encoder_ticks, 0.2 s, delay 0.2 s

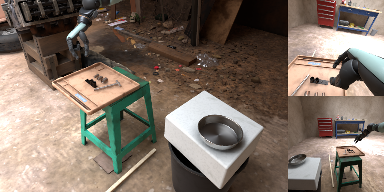R joints 10 -31 119 -25 -46 38, 287 77 527, 8 42 -90, 97 -25 -3, 15, tips 15 25 124, 22 67 126, 5 43 74, -11 41 66, -27 38 60. Torso joints 57. Base. Camera 741 945 996, -56 -58 -59, -72 70 0
2159,1695,3401,1767,1523,2484,15,15,25,124,22,67,126,5,43,74,-11,41,66,-27,38,60,57,0,0,2048

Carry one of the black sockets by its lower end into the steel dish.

2166,1694,3422,1752,1506,2495,16,14,25,124,22,67,126,5,43,74,-11,41,66,-27,38,60,14,0,0,2048
